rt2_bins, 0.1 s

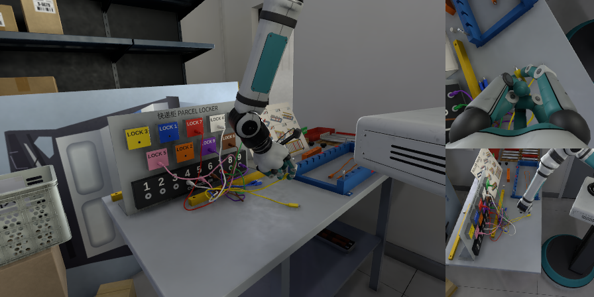R 476 161 98, 23 -58 -78, -38 68 -63, 25, tips 0 17 121, 13 -1 146, -15 -21 75, 12 -15 97, -11 -1 145. Base. Camera -130 504 386, 94 -23 -27, -26 -96 -7

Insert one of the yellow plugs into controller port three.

0 129 137 132 135 132 153 204 128 128 128 128 128 128 128 128 128 128 128 128 128 128 128 128 128 128
